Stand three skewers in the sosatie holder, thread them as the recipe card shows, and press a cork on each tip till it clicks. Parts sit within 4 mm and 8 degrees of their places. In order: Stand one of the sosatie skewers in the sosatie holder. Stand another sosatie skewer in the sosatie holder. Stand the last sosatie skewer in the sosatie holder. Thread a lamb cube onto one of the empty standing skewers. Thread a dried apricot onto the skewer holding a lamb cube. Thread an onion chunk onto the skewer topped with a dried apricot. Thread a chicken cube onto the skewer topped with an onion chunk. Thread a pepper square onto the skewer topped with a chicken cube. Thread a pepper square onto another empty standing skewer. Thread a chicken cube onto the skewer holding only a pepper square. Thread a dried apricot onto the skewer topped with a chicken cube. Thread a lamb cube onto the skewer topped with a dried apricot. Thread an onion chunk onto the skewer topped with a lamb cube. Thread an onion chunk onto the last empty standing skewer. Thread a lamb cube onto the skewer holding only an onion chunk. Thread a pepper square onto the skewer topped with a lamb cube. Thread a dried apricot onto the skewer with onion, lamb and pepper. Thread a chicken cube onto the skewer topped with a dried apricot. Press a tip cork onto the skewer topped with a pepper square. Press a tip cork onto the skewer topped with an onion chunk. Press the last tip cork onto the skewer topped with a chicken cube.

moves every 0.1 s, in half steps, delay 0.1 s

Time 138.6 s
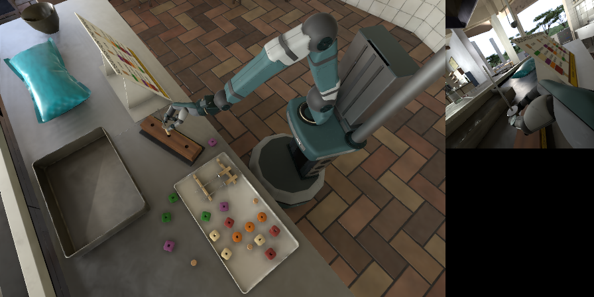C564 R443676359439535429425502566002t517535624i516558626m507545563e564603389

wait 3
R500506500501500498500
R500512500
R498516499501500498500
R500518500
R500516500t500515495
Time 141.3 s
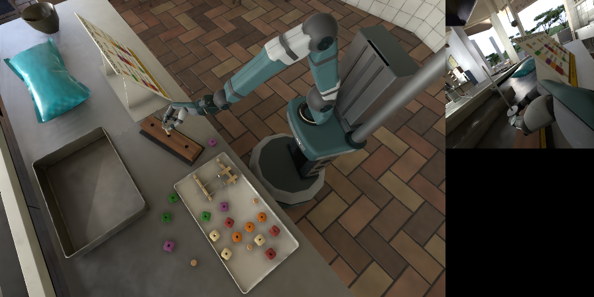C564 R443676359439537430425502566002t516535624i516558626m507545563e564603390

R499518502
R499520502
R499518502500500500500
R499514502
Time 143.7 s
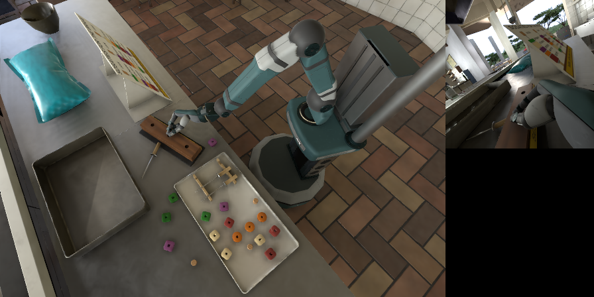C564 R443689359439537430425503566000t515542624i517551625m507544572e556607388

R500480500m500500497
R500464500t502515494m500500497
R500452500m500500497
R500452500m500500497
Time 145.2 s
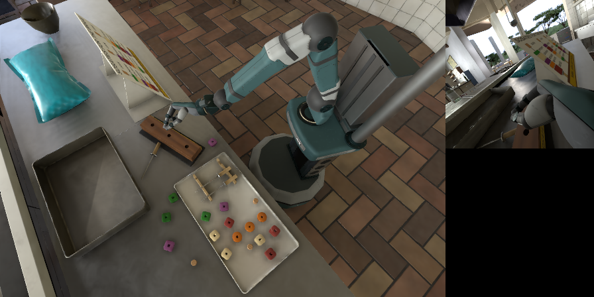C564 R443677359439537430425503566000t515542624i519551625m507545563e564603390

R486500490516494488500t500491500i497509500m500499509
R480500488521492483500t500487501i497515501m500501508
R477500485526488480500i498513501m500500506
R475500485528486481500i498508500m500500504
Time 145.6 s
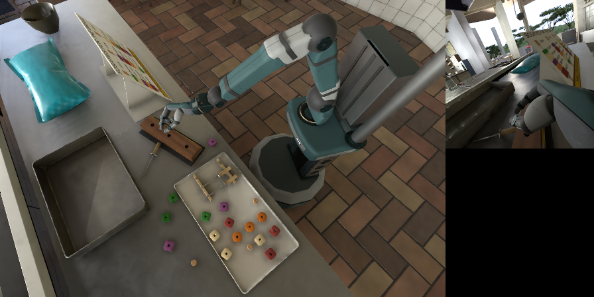C564 R439677357449554433421502561008t515531624i517563626m507545572e563603389

R475500485528484481500t500497500
R474500482527484478500
R474500482527484478500
R474500482527482478500
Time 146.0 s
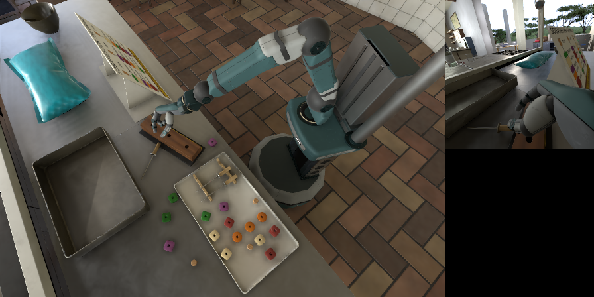C564 R435678354464571440416503554011t515529624i515565625m507544574e559605388

R474500482524480480500
R474500481524480480500
R476502483522480479500
R476506483522480481500
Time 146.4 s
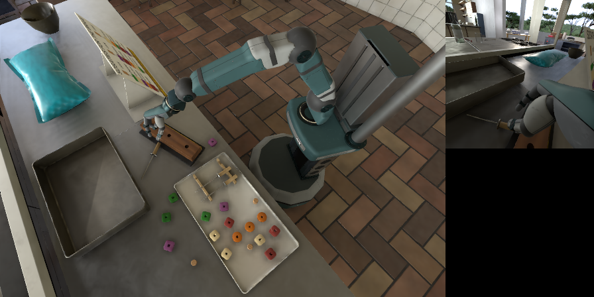C564 R430679350484585450409508542011t515528624i515565625m507544574e551610386

R480520482517480484500
R485532479514484487500
R492534483506490491500
R496528491503496497500
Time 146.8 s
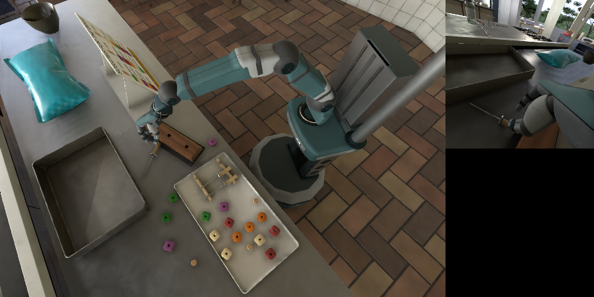C564 R427684347501592460406514531011t515528624i515565625m507544574e541618382

R499516496
hold
R501502498
hold
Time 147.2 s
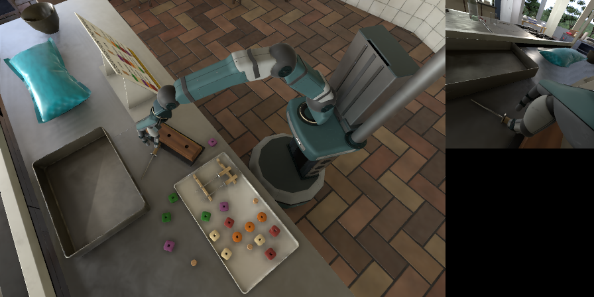C564 R427687346502592461406514530011t515528624i515565625m507544574e539620382

hold
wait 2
R501514498498502499500
R502530494498504499500
R502540492496502499500
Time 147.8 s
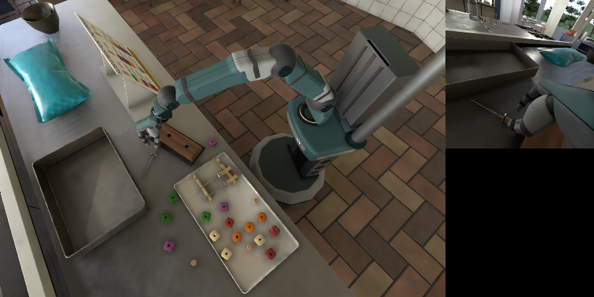C564 R427688346501592460406515531011t515528624i515565625m507544574e539620381

R501540490498502499500
R500534492
R500526494
R501514498
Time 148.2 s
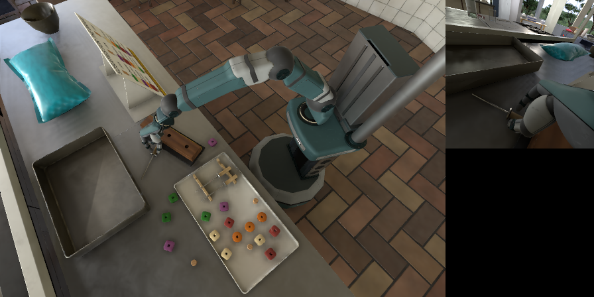C564 R427697344501591459406516532011t515528624i515565625m507544574e537622380

hold
hold
hold
Rt500506500i500496500
hold
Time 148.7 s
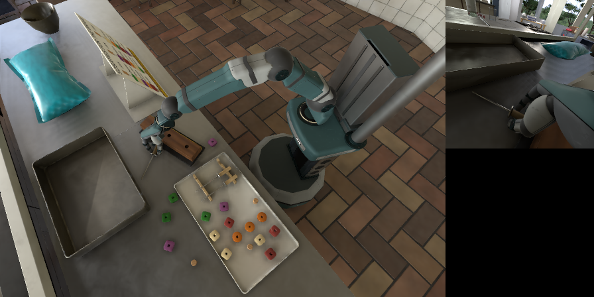C564 R427698343501591459406516532011t515528624i515565625m507544574e537622380

Ri500496500
Rt500505500i501496500
Rt500504500i501496500
Rt500501500i500499500
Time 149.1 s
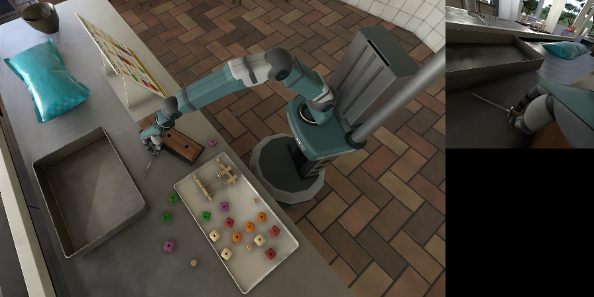C564 R427698344501591459406516532003t515535625i516561626m507544574e537622380

R500500500500500500500t500506498i500494498m500500499
Rt501511496i502488496m500500497
Rt501515494i502485494
Rm500500497
Rt501515495i502485495m500500497
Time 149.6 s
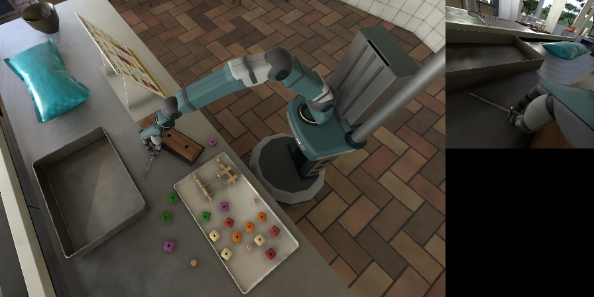C564 R427698343501591459406516532001t515536624i516559625m507544572e537622380

Rm500500497
Rm500500497
Rm500500497
R500494500
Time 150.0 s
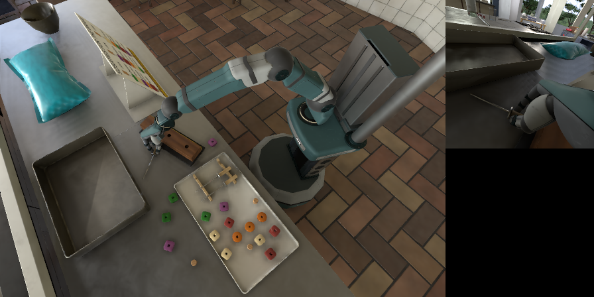C564 R427698343501591459406516532001t515536624i516559625m507544568e537622380

R500482500m500500497
R500466500
R502452499m500500497
R516442496497504497500
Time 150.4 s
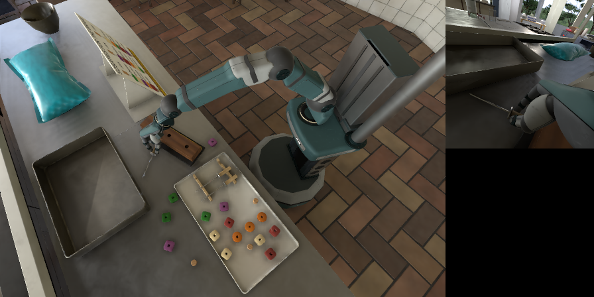C564 R427693343501591459406516532001t515536624i516559625m507544565e539621381

R536440491491510494500
R558444487488518491500m500501498
R575454483485522486500
R586472480484524483500
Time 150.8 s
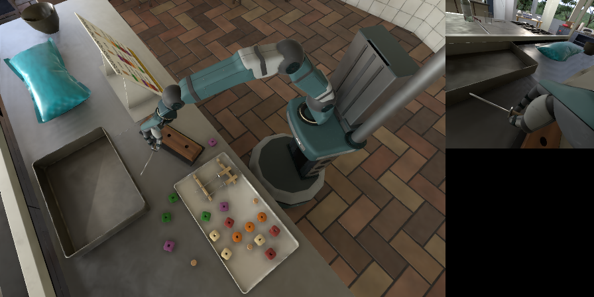C564 R436681341501588452411522539001t515536624i516559625m507545563e548612382

R589488477484526483500
R592502475484526481500
R594512476485526479500
R598518475487526480500
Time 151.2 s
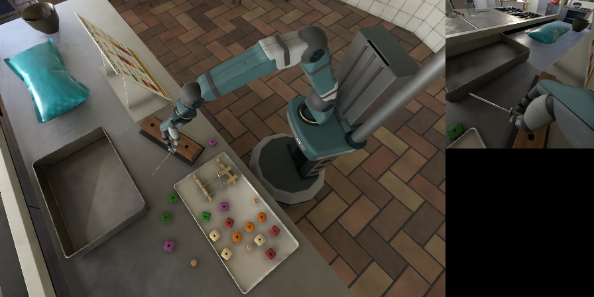C564 R455679336502581442423538551001t515536624i516559625m507545562e562604383

R601524474487526480500
R601528474489526480500
R599528473489526480500
R587530476490524483500
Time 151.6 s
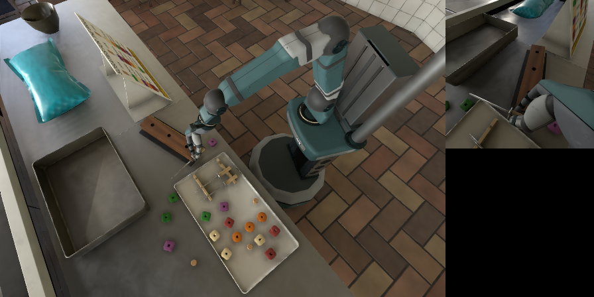C564 R473683332500576435438551559001t515536624i516559625m507545562e571601384

R572534480494518486500
R547534486497510489500
R523530492
R505520495
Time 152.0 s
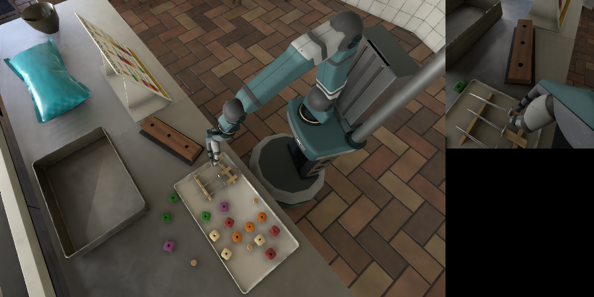C564 R488689328498573431452560564001t515536624i516559625m507545562e577599385

R501512498
hold
hold
hold
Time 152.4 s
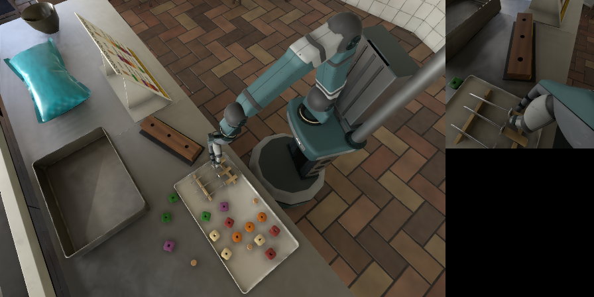C564 R489692327499573431452560564001t515536624i516559625m507545562e576599384

hold
Rt503515495
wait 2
R498502501500502500500
R498502501499504498500
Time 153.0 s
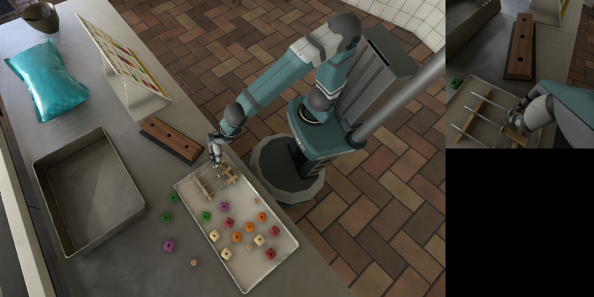C564 R489692328499573431453560564001t516536624i516559625m507545562e576599384

R498504501499504498500
R498504501499504498500
R497506503499504498500
R498508501501504498500
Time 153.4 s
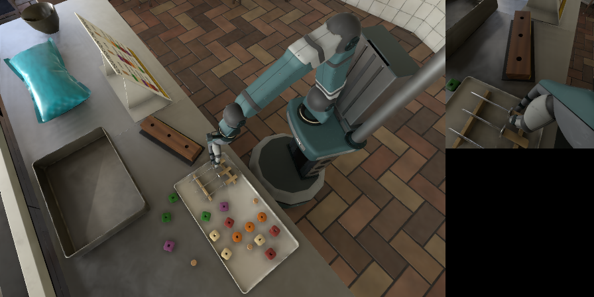C564 R488693328498572431456561566001t516536624i516559625m507545562e576599384

R499510502
R500510500
R500508500
R500504500
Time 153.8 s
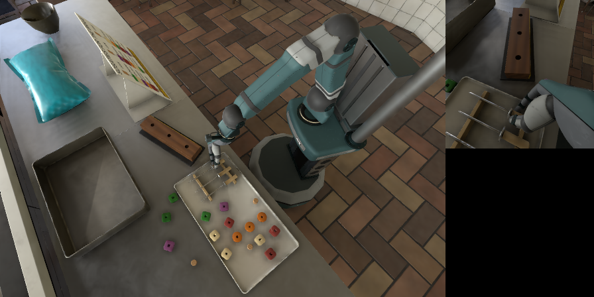C564 R488695328497572431457561566001t516536624i516559625m507545562e574600383

hold
hold
Rt501508498i501492498
Rt499500500i500499500
Rt500498500i500502500
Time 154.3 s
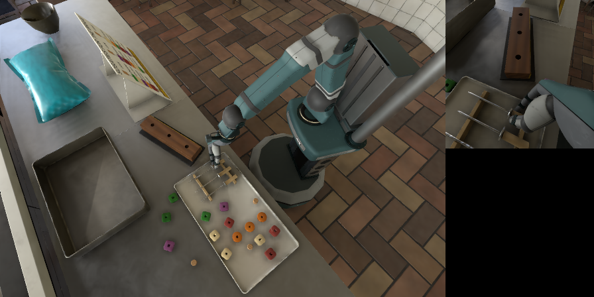C564 R488695328497572431457561566002t516536624i516559626m507545562e574600383

Rt500496500i499504500
Rt501494499i500506499m500500502
Rt500494500m500497504
Rt500496500i500502500m500499505
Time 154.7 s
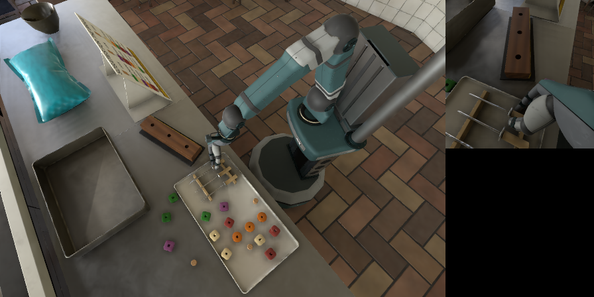C564 R488696328497572431457561566009t516531624i515564625m507545563e574600383

Rm499499508
hold
Ri500501500
Rm500500502
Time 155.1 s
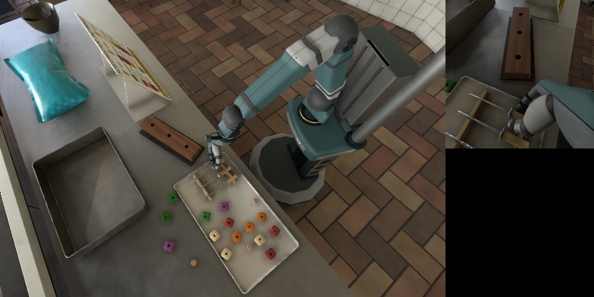C564 R488696328497573431457561566011t515528624i515565625m506543571e574600383

Rm500500502
R500500500501498498500i499502500m500500502
R498500499503494497500i499502501m500500502
R499500498508490492500
R497500497512484487500
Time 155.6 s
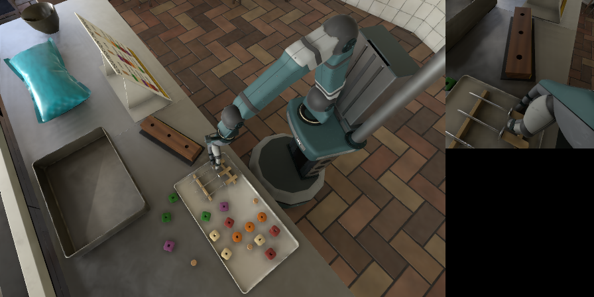C564 R488695328502575433456561566012t515528624i515566626m506543574e573600382

R495500495515478483500
R495500495515476481500
R495500495516476479500
R495500495515476477500i500500499
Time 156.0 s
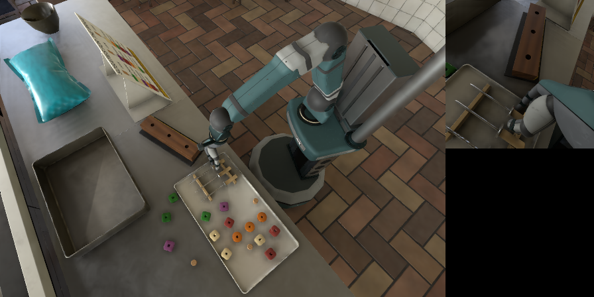C564 R488696327523580444453559565012t515528624i515566626m506543574e565604379

R495500495515478475500
R493502496513478475500
R493502496513478475500
R493502496511478474500
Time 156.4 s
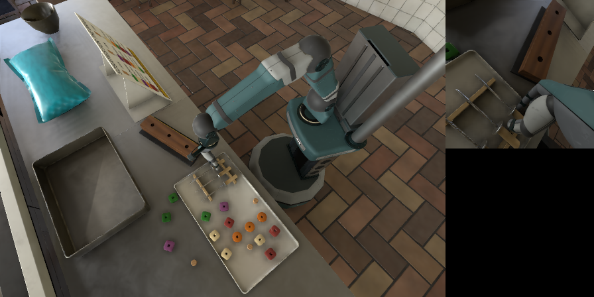C564 R488696327543579456453561564011t515528624i515565625m506543574e558608374

R495502496509478475500
R494502498508480477500i500501501
R496502499505486483500
R496504501503492488500
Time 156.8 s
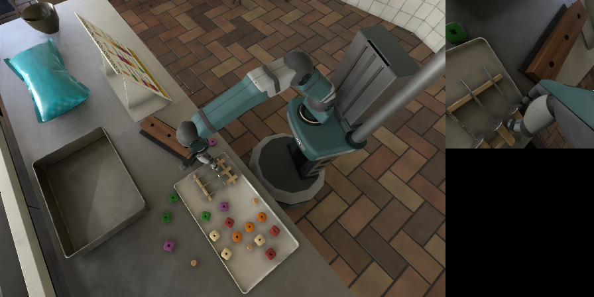C564 R487696327563572469455565561011t515528624i515565626m506543574e547618369

R498502501502494494500
hold
hold
hold
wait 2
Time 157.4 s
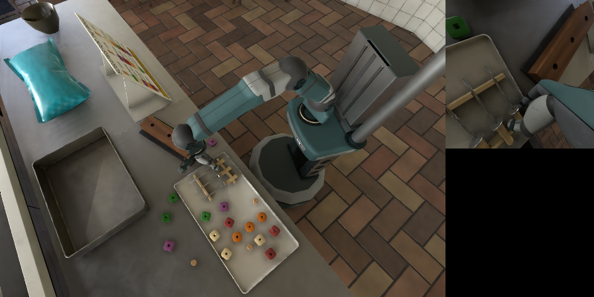C564 R487696327565570471455566560011t515528624i515564626m506543574e545619368

Ri500502500
Ri499503500
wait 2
Rt499505500i500496500
Rt500505500
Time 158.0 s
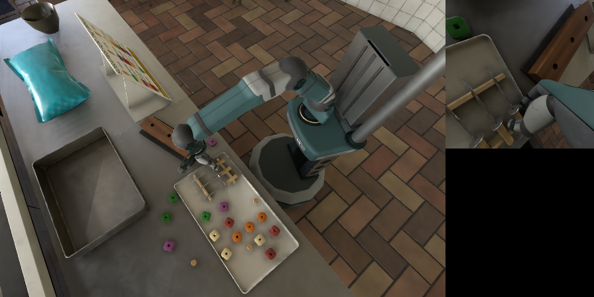C564 R487696327565570471455566560011t515528624i515564625m506543574e545619368

Rt500505500i501495500
Rt500504500i500500499
Rt500504500i500501500
Rt500500499i500499500
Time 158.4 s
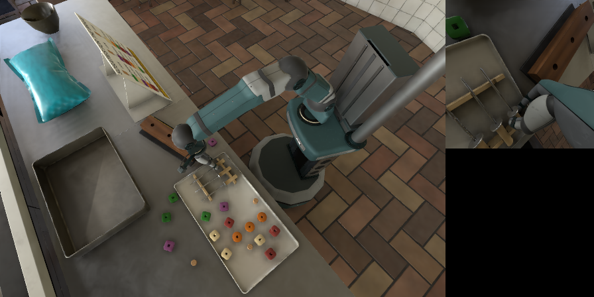C564 R487696327565570471456566560004t515533624i516561625m506543574e545619368

Rt501505498i501492499m500500499
Rt501511496i502487496m500500497
Rt501515495i502485494
Ri502486495m500500497
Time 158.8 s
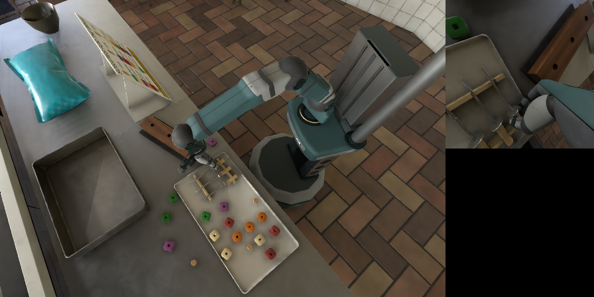C564 R487696327565570471455566560002t515535624i516559625m506543573e545619368

Rm500500497
Rm500500497
Rm500500497
Rm500500497
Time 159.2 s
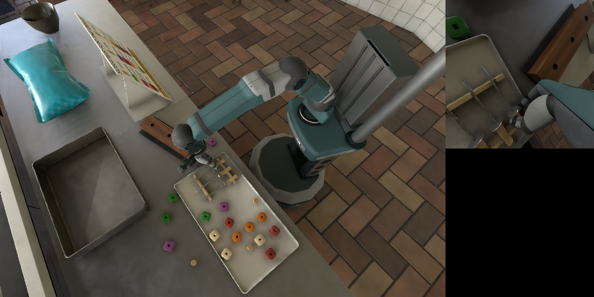C564 R487696327565570471455566560001t515535623i516559625m506544569e545619368

R500492500
R500480500m500500497
R499464504499502502500
R494452507496502505500t502513496m500500497
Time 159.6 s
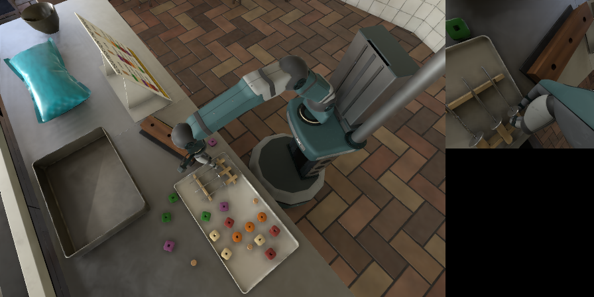C564 R487694327565570471455566560001t515535623i516559625m506544567e545619368

R489454511494504513500
R481466518491506518500
R477474523489508524500m500501498
R475476524486510527500
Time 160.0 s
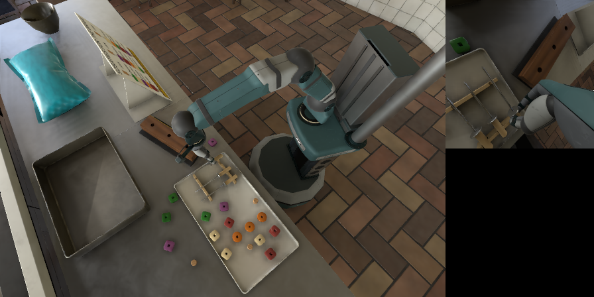C564 R484685329556575465451564559001t515535624i516559625m507544564e551613373

R473476524485512531500
R470476527485512531500
R469476529485512533500
R469476529485512533500
